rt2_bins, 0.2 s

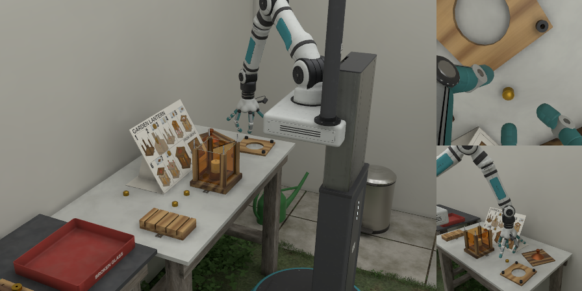R 442 -290 136, 0 1 -100, -4 100 1, 60, tips 0 -38 146, 113 -37 129, 23 31 147, -22 30 147, -113 -37 129. Base. Camera -481 1839 1073, 41 -82 -41, -89 -45 -1

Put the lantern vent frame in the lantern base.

0 128 95 114 128 128 131 159 128 128 128 128 128 128 128 128 128 128 128 128 128 128 128 128 128 128
